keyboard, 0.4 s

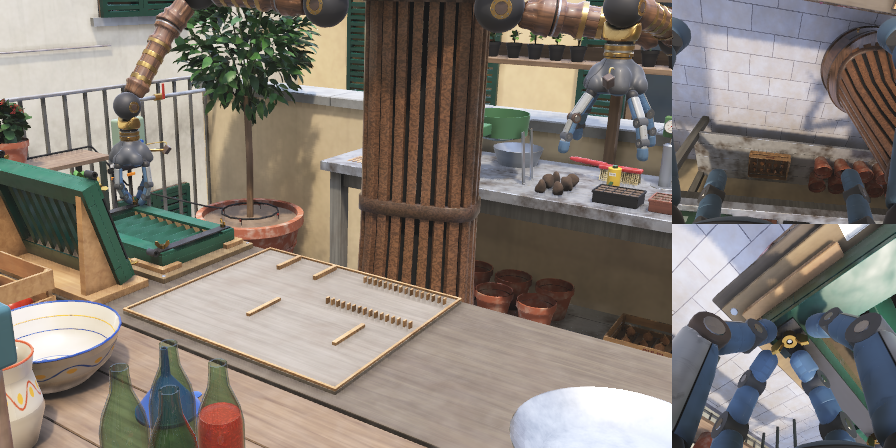R -623 638 2229, 0 100 0, -47 0 -88, 26, tips 0 -23 179, 35 7 183, 0 22 179, -22 0 179. L 591 323 1585, 0 100 0, -95 0 -31, 195, tips 0 110 179, 110 0 179, 0 -110 179, -110 0 179. Base. Camera 728, 0 31 95, 100 -1 0

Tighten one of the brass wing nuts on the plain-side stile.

R> r8 q6 index -19 -11 -5 L> s1
